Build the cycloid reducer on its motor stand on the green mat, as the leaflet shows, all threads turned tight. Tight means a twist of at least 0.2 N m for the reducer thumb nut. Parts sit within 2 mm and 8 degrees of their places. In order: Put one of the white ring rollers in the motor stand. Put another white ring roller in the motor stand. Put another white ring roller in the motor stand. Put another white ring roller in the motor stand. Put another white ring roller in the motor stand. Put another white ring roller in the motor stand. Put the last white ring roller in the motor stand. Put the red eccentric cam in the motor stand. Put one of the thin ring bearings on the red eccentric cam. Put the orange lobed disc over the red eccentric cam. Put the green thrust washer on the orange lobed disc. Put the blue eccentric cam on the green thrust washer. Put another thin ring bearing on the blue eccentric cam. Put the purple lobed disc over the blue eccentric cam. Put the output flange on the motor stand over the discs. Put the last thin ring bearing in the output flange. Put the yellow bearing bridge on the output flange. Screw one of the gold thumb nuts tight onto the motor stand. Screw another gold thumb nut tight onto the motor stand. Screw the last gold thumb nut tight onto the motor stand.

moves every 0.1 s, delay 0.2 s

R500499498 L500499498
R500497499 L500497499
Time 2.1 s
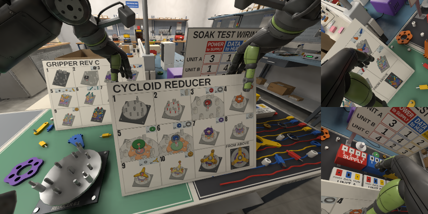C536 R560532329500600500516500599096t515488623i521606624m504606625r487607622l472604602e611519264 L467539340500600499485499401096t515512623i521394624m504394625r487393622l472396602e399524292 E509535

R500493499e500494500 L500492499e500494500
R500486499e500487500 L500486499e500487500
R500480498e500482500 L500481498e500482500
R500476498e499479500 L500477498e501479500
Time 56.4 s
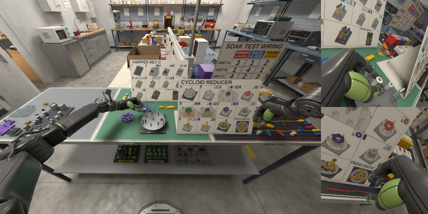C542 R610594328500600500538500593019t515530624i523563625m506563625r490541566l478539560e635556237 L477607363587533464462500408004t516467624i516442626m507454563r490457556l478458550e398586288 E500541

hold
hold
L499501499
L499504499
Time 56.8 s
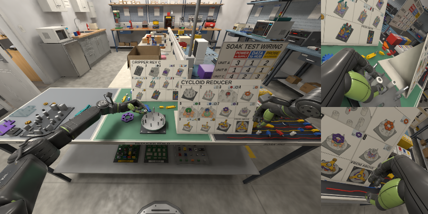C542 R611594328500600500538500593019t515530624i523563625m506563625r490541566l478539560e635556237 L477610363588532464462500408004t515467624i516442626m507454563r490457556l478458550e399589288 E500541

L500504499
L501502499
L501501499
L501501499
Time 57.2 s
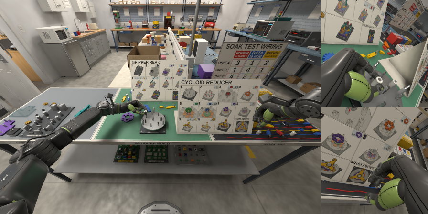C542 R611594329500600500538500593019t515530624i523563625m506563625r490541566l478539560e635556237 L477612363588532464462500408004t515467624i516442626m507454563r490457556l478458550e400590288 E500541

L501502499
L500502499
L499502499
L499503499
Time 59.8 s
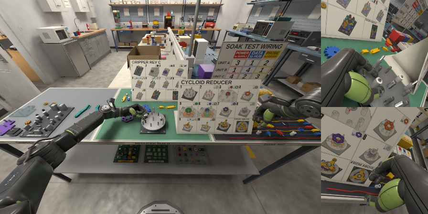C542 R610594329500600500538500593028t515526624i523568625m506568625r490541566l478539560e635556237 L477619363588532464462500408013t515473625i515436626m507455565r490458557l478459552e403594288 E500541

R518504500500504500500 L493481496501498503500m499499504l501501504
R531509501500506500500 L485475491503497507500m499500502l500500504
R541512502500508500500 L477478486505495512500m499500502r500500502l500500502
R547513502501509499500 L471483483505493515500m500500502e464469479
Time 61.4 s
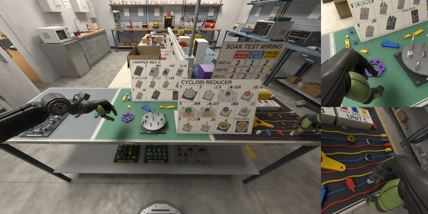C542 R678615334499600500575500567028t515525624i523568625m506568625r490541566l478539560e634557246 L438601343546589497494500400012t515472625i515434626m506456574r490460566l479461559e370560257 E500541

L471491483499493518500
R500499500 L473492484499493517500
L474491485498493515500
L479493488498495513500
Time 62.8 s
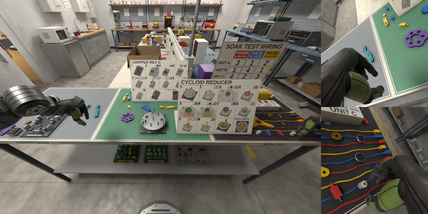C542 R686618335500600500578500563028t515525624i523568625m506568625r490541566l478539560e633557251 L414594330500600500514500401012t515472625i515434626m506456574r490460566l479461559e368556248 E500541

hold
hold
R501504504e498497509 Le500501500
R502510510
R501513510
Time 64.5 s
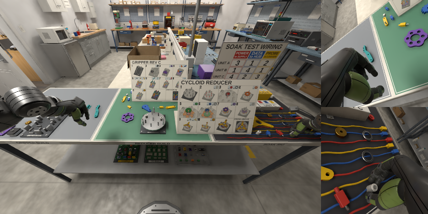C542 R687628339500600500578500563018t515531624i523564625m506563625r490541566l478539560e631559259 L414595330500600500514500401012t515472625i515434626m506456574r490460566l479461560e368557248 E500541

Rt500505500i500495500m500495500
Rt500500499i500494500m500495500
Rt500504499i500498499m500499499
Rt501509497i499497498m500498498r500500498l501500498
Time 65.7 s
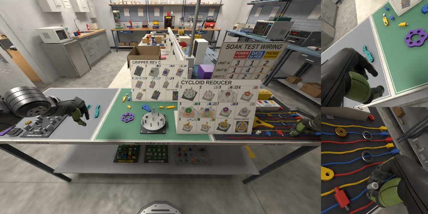C542 R687627339500600500578500563007t515536624i524558626m506558625r491540561l479540555e631559259 L414595330500600500514500401012t515472625i515434626m506456574r490460566l479461560e368557248 E500541

R486474498501498500500
R472473497500495500500
R459479495500493500500t500509497i499496499m500497499r500501498l500501498
R450488494500491500500
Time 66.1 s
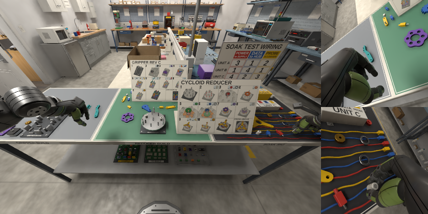C542 R684620338500600500577500564007t515535625i524558625m506557625r490541558l479541553e632557255 L414595330500600500514500401012t515472625i515434626m506456574r490460566l479461559e368557248 E500541

R446493494500490501500
R445494494500490501500
R446494494499490500500
R446494494499490501500
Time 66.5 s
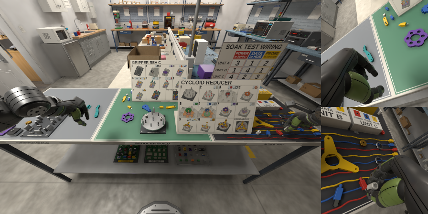C542 R664614336501600501568499573007t515536624i524558626m506558625r490542556l478542551e634557243 L414595330500600500514500401012t515472625i515434626m506456574r490460566l479461559e368557248 E500541

R446495494500490501500
R445495494500490501500
R446495494499491501500
R446494494499490501500
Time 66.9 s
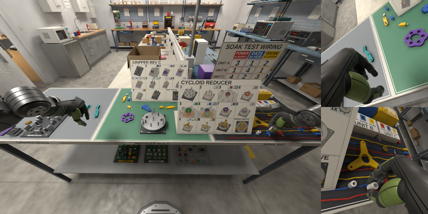C542 R641612334501600501557499582007t515536624i524558626m506558625r490542556l478542551e635557237 L414595330500600500514500401012t515472625i515434626m506456574r490460566l479461560e368557248 E500541

R446492495500487501500
R448489494500485501500
R453486494499483500500
R457485495499481500500
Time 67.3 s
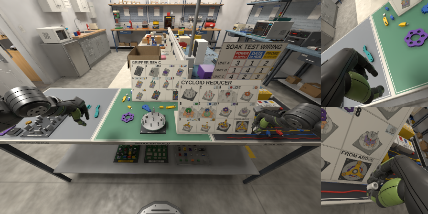C542 R617610332500600501543499591007t515536624i524558626m506558625r490542556l478542551e635557237 L414595330500600500514500401012t515472625i515434626m506456574r490460566l479461560e368557248 E500541

R461484495500481501500 L500499499
R462484495500482501500t501508498i499494498m500495498r500501500
R458486498500483500500
R453489501500483500500
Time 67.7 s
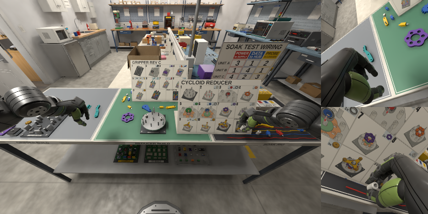C542 R598603329500600500517500599007t515536624i524558626m506558625r490542556l478542551e635556240 L414595330500600500514500401012t515472625i515434626m506456574r490460566l479461560e368557248 E500541

R449494504500486501500
R448498507500490501500
R447500509500491501500
R447501511500492501500e480474546
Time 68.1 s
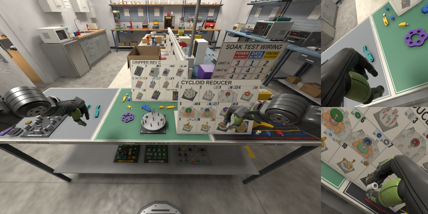C542 R578599330501600501492499600007t515535625i524558625m506557625r490543556l478542551e633555250 L414595330500600500514500401012t515472625i515434626m506456574r490460566l479461559e368557248 E500541

R448502511500493500500e475470547 Le500499500
R447500511500493500500
R446501510500493501500
R449502510500493501500
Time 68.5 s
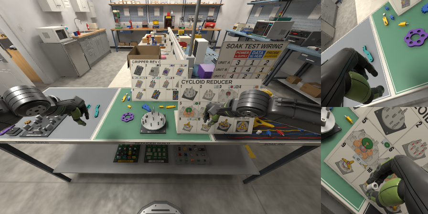C542 R555599334500600500480500598007t515535625i524558625m506557625r490543556l478542551e626547270 L415594330500600500514500401012t515472625i515434626m506456574r490460566l479461560e368556248 E500541

R448502510501493500500
R448502510501493500500e461496537
R448501510501493501500e459496533
R449501510500493501500e459499529
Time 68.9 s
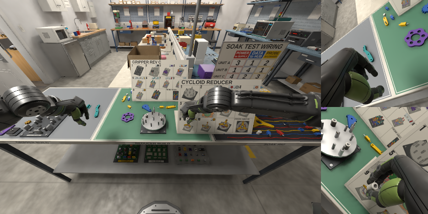C542 R531600339501600500470500595007t515535625i524558625m506557625r490543556l478542551e611545289 L415595330500600500514500401012t515472625i515434626m506456574r490460566l479461560e369556248 E500541

R452502509500493500500e460501525
R457501508501494500500e463501520
R467500506501495501500
R478500504
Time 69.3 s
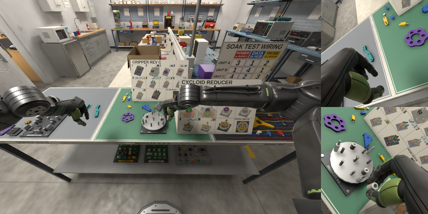C542 R509602344501600499460501591007t515535625i524558625m506557625r490543556l478542551e593544302 L415595330500600500514500401012t515472625i515434626m506456574r490460566l479461559e369556247 E500541

R489499501500499501500
hold
hold
hold
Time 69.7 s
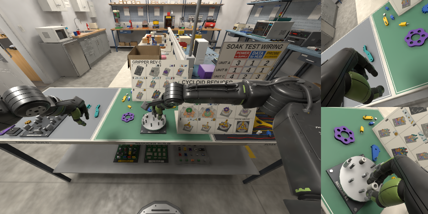C542 R498602346500600500455500589007t515535625i524558625m506557625r490543556l478542551e584544306 L415595330500600500514500401012t515472625i515434626m506456574r490460566l479461559e369556247 E500541

hold
hold
R502500499
R503500499
hold
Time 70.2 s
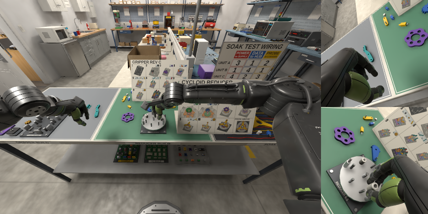C542 R498602346500600500455500589007t515535625i524558625m506557625r490543556l478542551e584544306 L415595330500600500514500401012t515472625i515434626m506456574r490460566l479461560e369556247 E500541

hold
hold
R501507500
R501514501
R501515501
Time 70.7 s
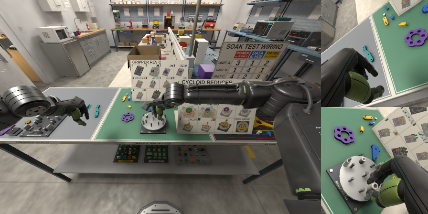C542 R498602346500600500455500589007t515535625i524558625m506557625r490543556l478542551e584545306 L415595330500600500514500401012t515472625i515434626m506456574r490460566l479461560e369556247 E500541

R501511499
R501506498t502509497m500497499
hold
R501499499
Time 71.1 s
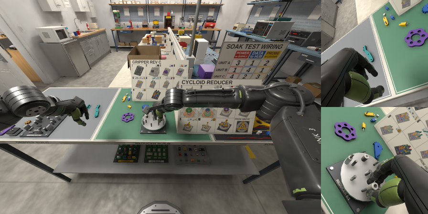C542 R498608346500600500455500589007t515535625i524558625m506557625r490543556l478542551e584548307 L415595330500600500514500401012t515472625i515434626m506456574r490460566l479461559e369556247 E500541

hold
hold
R501501500
R501502501
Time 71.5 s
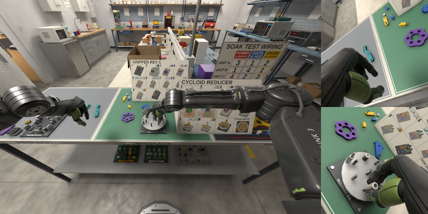C542 R498609346500600500455500589007t516535624i524558626m507557625r490543556l478542551e584549307 L415595330500600500514500401012t515472625i515434626m506456574r490460566l479461560e369556247 E500541

R502502501
R502502500
R502502500
R501501501
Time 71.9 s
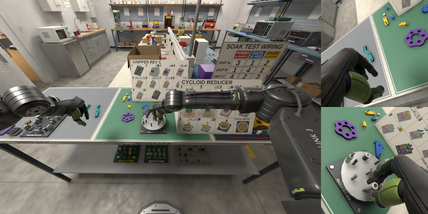C542 R498610347500600500455500589007t516535624i524558626m507557625r490543556l478542551e584549307 L415595330500600500514500401012t515472625i515434626m506456574r490460566l479461560e369556247 E500541

R501501500
R501501499
R501502499
R501504498
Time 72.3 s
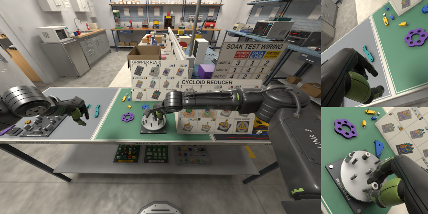C542 R498611347500600500455500589007t516535624i524558626m507557625r490543556l478542551e584550307 L415595330500600500514500401012t515472625i515434626m506456574r490460566l479461560e369556247 E500541

R501504498e497500501
R501504498t500508498m500496498
hold
hold
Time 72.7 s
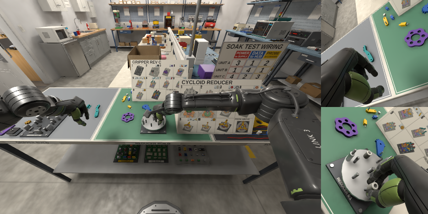C542 R498613347500600500455500589007t516536624i524558626m507558626r490543556l478542551e584551307 L415595330500600500514500401012t515472625i515434626m506456574r490460566l479461560e369556247 E500541

R501499499
hold
R501500499
R501503499
R501507499
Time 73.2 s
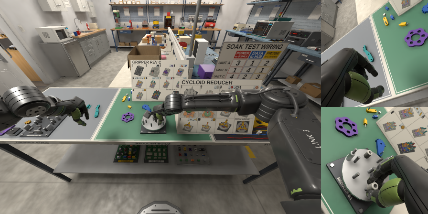C542 R498614347500600500455500589007t515535625i524558626m507558625r490543556l478542551e584551307 L415595330500600500514500401012t515472625i515434626m506456574r490460566l479461559e369556247 E500541

R501508498
R501507498
hold
R501501499
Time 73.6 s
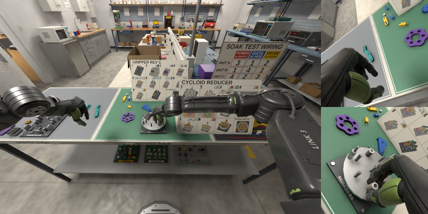C542 R498617347500600500455500589007t515535625i524558626m507558625r490543556l478542551e583553307 L415595330500600500514500401012t515472625i515434626m506456574r490460566l479461560e369556247 E500541

hold
hold
Rt501506498i499496498m500497499
Rt500502500i500499500m500499500
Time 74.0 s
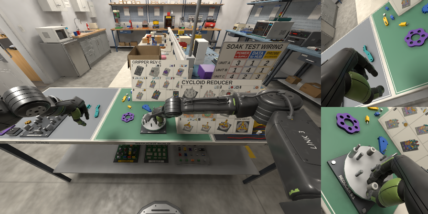C542 R498618347500600500455500589007t515536625i524558626m507558625r490543556l478542551e583554307 L415595330500600500514500401012t515472625i515434626m506456574r490460566l479461559e369556247 E500541

Rt500499500i500501500m500501500
Rt500497500i500503500m500503500
Rt500495500i500505500m500505500
Rt500495500i500505500m500506500r500500503l500500503
Rt500497500m500504500r500499504l500499503
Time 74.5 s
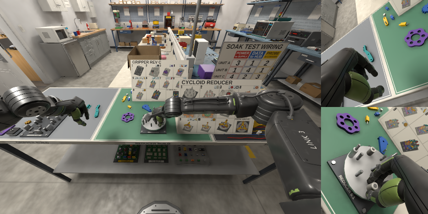C542 R498618347500600500455500589010t515534625i524559626m507559626r490543556l478542551e583553307 L415595330500600500514500401012t515472625i515434626m506456574r490460566l479461560e369556247 E500541

Ri500501500m500501500r500498507l501498506
R501496499r500499504l500499504
R501485499r499501504l500500503
R501472499r500500502l500500502
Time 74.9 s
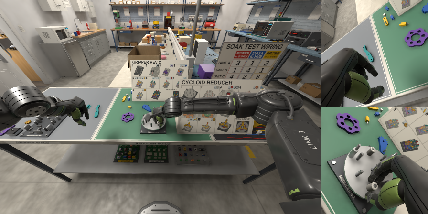C542 R498618347500600500455500589020t515530625i524564626m507564626r490541560l478540554e583553307 L415595330500600500514500401012t515472625i515434626m506456574r490460566l479461560e369556247 E500541

R501459499r500500502e501475497
R504452499
R520459498500501500500r500499501l501500501
R536472497500502500500r500499501
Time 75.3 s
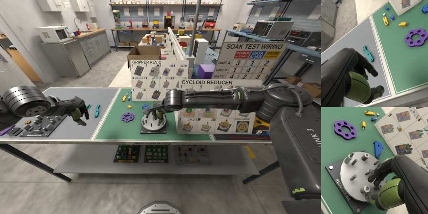C542 R498607347500600500455500589019t515530625i524564626m507564626r490541564l478540558e584547306 L415595330500600500514500401012t515472625i515434626m506456574r490460566l479461559e369556247 E500541

R548486496500503500500
R553495495500503500500r500500501l500499501e539499476
R554499495500502500500e540501472
R553499495500502500500e538504470
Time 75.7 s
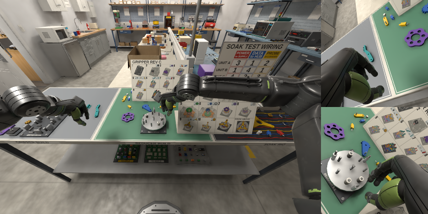C542 R512594346500600500458500591019t515530625i524564626m507564626r490540565l479540559e596541300 L415594330500600500514500401012t515472625i515434626m506456574r490460566l479461559e369556248 E500541

R553500495500503499500
R554499495500503499500
R554499495499503500500
R554499495499503500500
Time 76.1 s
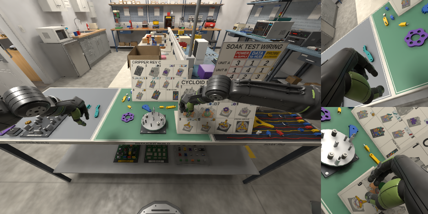C542 R535594345500600501461499592019t515530625i524564626m507564626r490540566l479539560e613543286 L415595330500600500514500401012t515472625i515434626m506456574r490460566l479461559e369556247 E500541

R554499495500503500500
R553499495500503499500
R553499495500503499500e516506466
R554499495500503500500e514505465
